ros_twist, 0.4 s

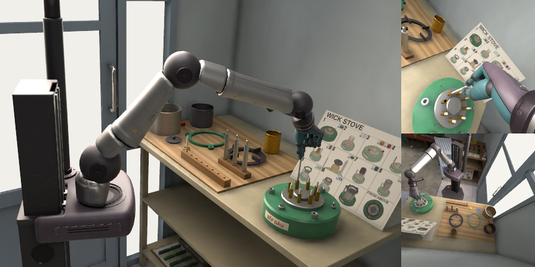R 698 46 217, 5 4 -100, 75 66 6, 0, tips 16 37 125, 16 53 126, 6 45 63, -10 43 56, -22 42 51. Base. Camera 64 -1126 776, 22 90 -37, 97 -22 6

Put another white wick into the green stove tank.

twist: {linear: {x: -0.002, y: 0.000, z: -0.002}, angular: {x: 0.00, y: 0.00, z: 0.00}}
gripper: {position: 0.000}
thumb: {thumb_x: 0.002, thumb_y: 0.003, thumb_z: -0.002}
index: {index_x: 0.000, index_y: 0.000, index_z: 0.000}
middle: {middle_x: 0.000, middle_y: 0.000, middle_z: 0.000}
ring: {ring_x: 0.000, ring_y: 0.000, ring_z: 0.000}
little: {little_x: 0.000, little_y: 0.000, little_z: 0.000}
cmd_vel: {linear: {x: 0.000, y: 0.000}, angular: {z: 0.000}}
